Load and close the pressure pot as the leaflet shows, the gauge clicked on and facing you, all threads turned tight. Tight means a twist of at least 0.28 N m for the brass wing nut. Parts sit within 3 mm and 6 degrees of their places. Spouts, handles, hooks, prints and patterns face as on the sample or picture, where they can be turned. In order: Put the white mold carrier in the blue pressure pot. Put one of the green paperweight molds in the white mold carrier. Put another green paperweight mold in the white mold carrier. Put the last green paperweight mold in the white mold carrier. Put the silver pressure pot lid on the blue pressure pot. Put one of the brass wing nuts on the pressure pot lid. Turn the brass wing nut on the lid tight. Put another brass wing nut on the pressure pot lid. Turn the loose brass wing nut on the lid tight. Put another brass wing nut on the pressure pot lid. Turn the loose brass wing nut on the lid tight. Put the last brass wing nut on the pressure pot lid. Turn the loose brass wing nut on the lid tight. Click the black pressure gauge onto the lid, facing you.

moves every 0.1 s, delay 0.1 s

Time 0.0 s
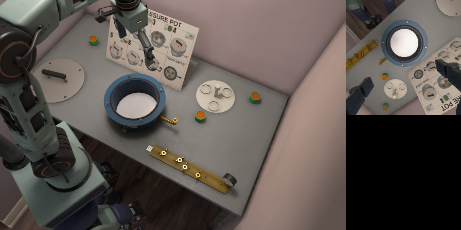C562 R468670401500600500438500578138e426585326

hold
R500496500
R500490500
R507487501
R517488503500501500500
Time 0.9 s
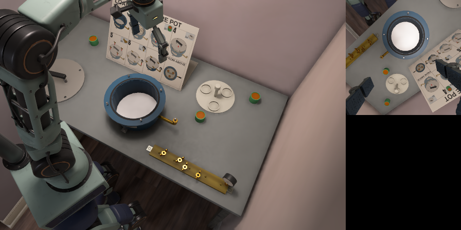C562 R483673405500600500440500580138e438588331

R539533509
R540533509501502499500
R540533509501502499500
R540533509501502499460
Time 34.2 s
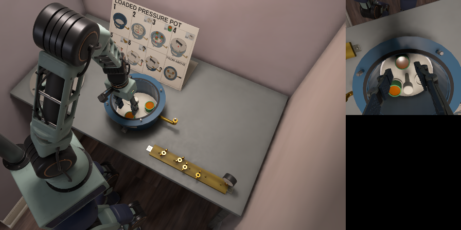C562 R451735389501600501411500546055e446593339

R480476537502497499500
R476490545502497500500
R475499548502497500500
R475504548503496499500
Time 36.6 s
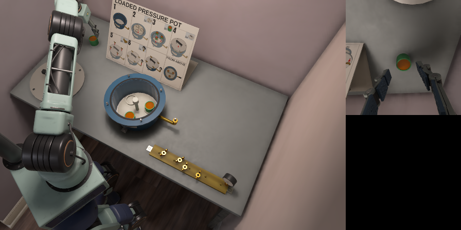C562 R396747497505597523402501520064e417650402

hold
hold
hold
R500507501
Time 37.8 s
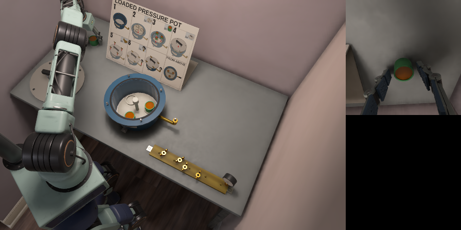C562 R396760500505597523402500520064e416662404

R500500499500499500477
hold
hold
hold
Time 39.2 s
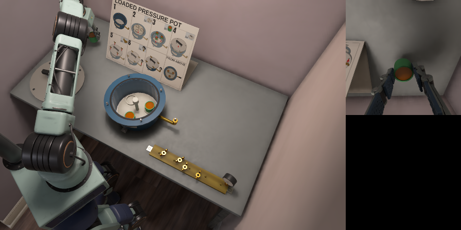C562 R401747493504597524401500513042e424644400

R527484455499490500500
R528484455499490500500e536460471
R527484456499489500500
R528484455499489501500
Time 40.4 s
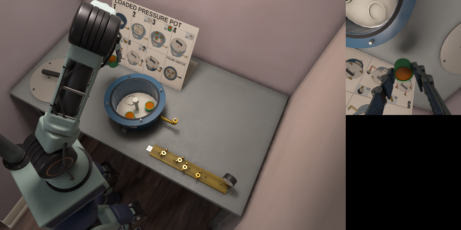C562 R436727436492597523405500468042e458604352

R528484456499490500500
R527487457499490500500
R526498459499489500500
R523513464500490500500
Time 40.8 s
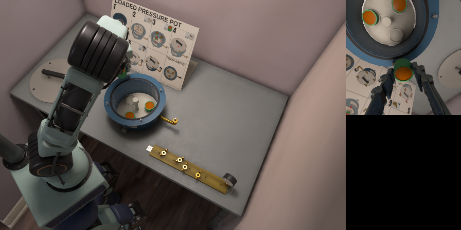C562 R448722417489597522411501454042e464600333

R515533478500493501500
R506546492499496501500
R501550500499498500500e516522531
R500545500e510519531
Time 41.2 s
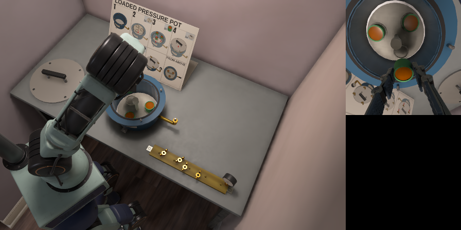C562 R452740411487597520415499447042e472608338

R500533499
R500520500
R500508500
R500502500
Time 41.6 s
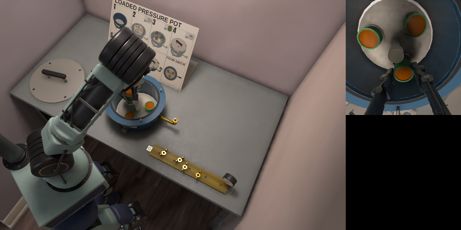C562 R452750411487597520415500447042e473612345

hold
hold
R500504500
R500509499
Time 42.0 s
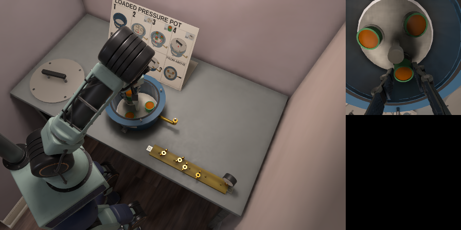C562 R452751411487597520415500447042e473612346

R500512500
R500511500
R500510500
R500509500
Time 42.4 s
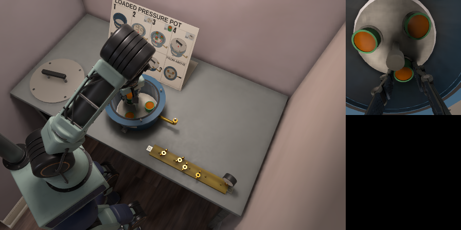C562 R452756411487597520415500447042e473614350

R500506500
hold
hold
R500502500500500500511
hold
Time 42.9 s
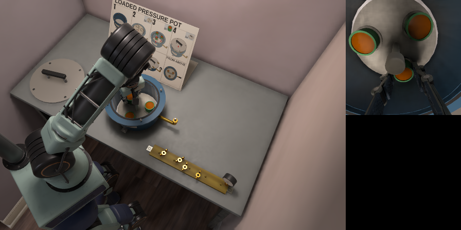C562 R452757411487597521415500447043e473615351

R500501500
hold
hold
hold
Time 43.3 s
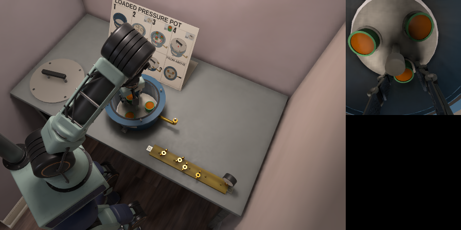C562 R452757411487597521415500447054e473615351

R500493500
R500484500
R500471500
R500460500
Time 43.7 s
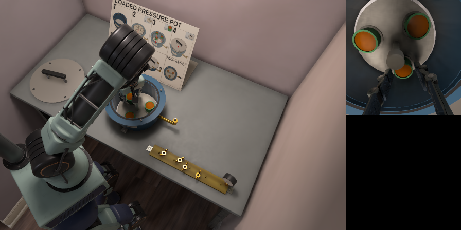C562 R452750411487597521415500447054e473611345

R500453499
R497451500499502500500
R488458504498511500500
R478469508498521500500
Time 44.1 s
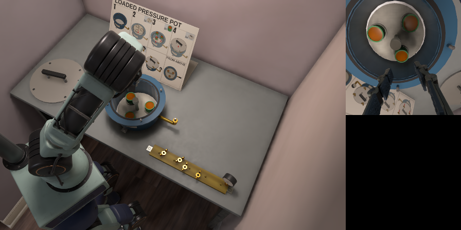C562 R450730411489597521412500453054e466601334

R468486512497527499500
R462498514497529499500e457486528
R460503515497528500500e462493529
R460504514497529501500e464497529
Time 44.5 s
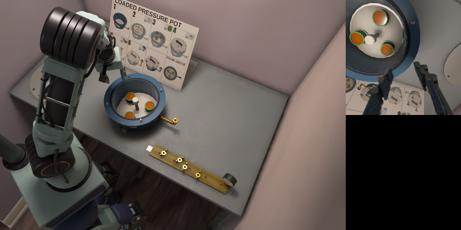C562 R435727417499598519400500492054e447595344

R460503514497529500500e468500528
R459504513497529500490
R460504514498529501500
R460504514498529502500
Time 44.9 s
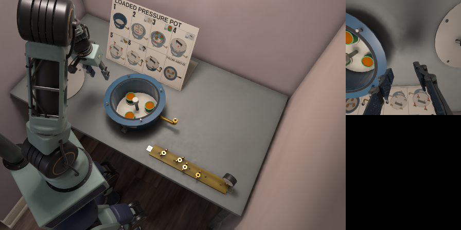C562 R417729423506599514406500535043e434596356

R460504513497529502500
R461504513497528502500
R460504514498528502500
R460504514499529502500
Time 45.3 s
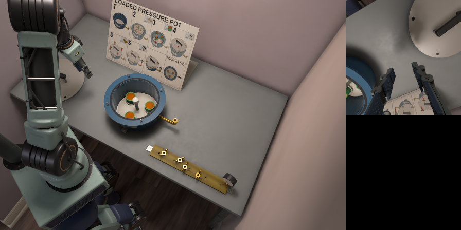C562 R400731428508599507430501571044e424601367

R460504513499529502500
R459504513499529503500
R460504514499529503500
R460504514499529503500
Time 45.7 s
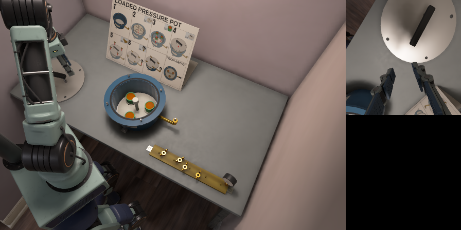C562 R383732434506600501466501594044e413607375

R460504514500529503500
R461505514501528503500e481515513
R463509513501528503500e482516513
R468514511501526503500e481516512
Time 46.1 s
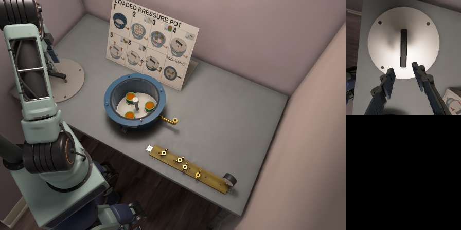C562 R366735440503600499509500600044e404614381

R480516507501518503500e486512508
R493514503501510502500
R500508501
hold
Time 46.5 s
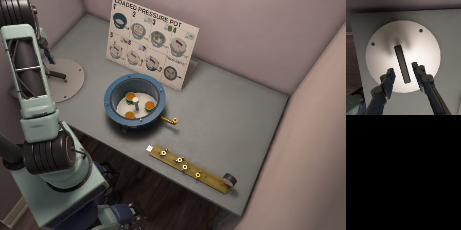C562 R361741442500600500527500596044e400618383

R500501500500500500500
R500500500
R500501500
R501506499
R501514499
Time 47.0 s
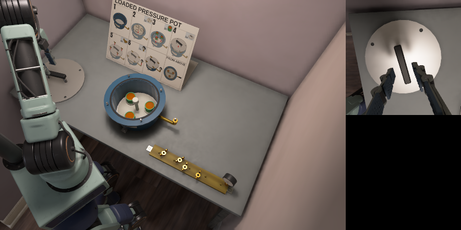C562 R361742442500600500527500596044e399618384

R501521499
R501525500
R501521500
R500514500
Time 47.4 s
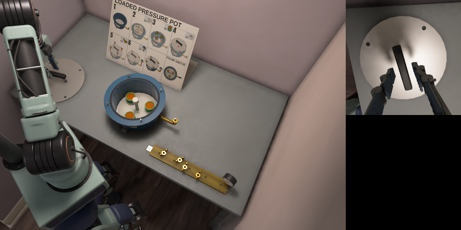C562 R361751441500600500527500596044e398623387

R500506500
hold
R500500500
R500500500500500500466
hold
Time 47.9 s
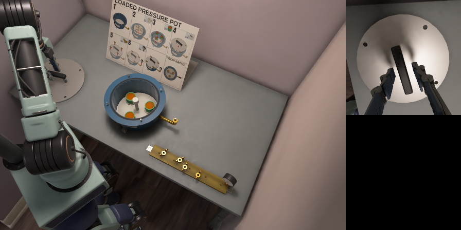C562 R361753441500600500527500596044e398624388

hold
hold
hold
hold
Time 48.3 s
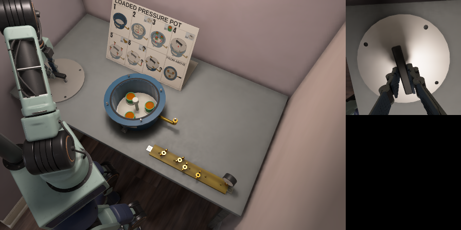C562 R361753441500600500527500596020e398624388

hold
hold
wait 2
R500493500
R501483500
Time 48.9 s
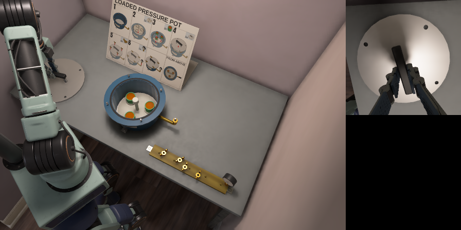C562 R361753441500600500527500596019e398623387

R504467499500501500500
R509455495500502500500
R521453490500503500500
R533459486500504500500e525468474
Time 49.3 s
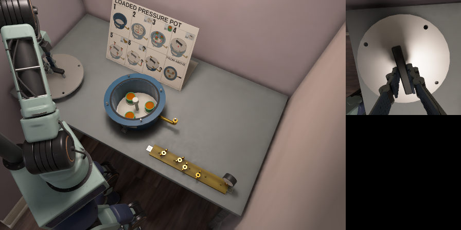C562 R364739440500600500529500596019e402613380

R543469481500504500500
R547477479500504500500
R549481478499504500500
R549482479499504499500
